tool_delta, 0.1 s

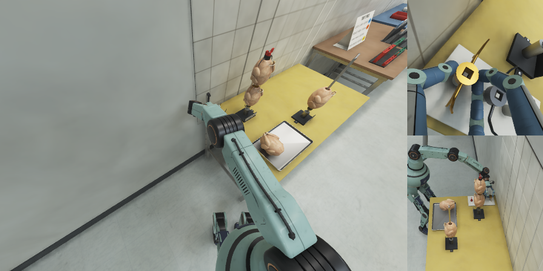R 94 694 686, 57 61 54, 69 0 -73, 19, tips 0 -35 146, 7 6 145, -4 7 144. Base. Head 0 56. Camera 754, 0 83 56, 100 0 0

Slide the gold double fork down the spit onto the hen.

R522502480500500500485t500524491i489491493m513486488 B500500500
